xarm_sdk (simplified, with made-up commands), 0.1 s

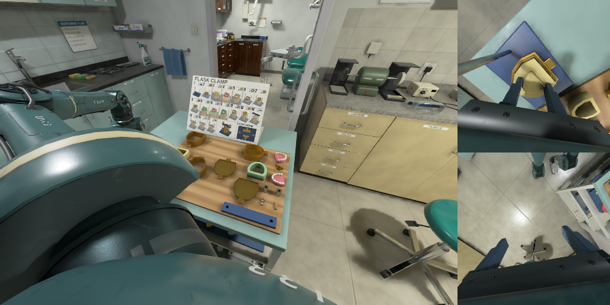R 384 -244 326, 0 0 -100, 0 100 0, 110. L 130 758 77, 1 0 -100, 94 -34 1, 44. Base. Head 50 40. Camera 83 66 515, 49 59 -65, 77 -64 0
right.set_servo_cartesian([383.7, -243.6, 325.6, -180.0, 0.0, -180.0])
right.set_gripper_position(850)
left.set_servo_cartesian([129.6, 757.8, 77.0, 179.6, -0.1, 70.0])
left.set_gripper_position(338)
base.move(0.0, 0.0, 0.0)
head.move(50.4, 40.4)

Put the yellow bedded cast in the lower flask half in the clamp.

right.set_servo_cartesian([383.7, -243.8, 325.6, -180.0, 0.0, -180.0])
left.set_servo_cartesian([129.6, 757.7, 72.0, 179.6, -0.1, 70.0])
left.set_gripper_position(275)
